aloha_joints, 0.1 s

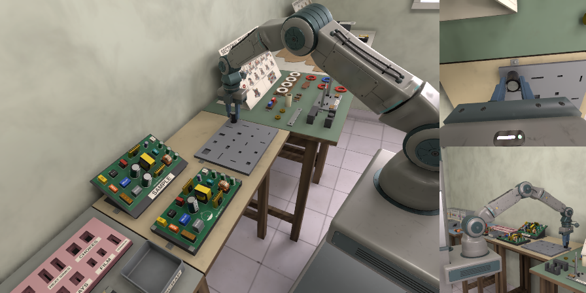R joints -2 56 -12 68 11 57 66, 704 -51 845, 0 0 -100, -98 -22 0, 28. Torso joints 492. Base. Camera 99 608 1398, 57 -53 -63, -73 -68 -9
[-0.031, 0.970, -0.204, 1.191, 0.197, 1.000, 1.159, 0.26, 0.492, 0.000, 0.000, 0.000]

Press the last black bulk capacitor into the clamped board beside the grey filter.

[-0.032, 0.957, -0.206, 1.189, 0.195, 1.015, 1.161, 0.00, 0.492, 0.000, 0.000, 0.000]
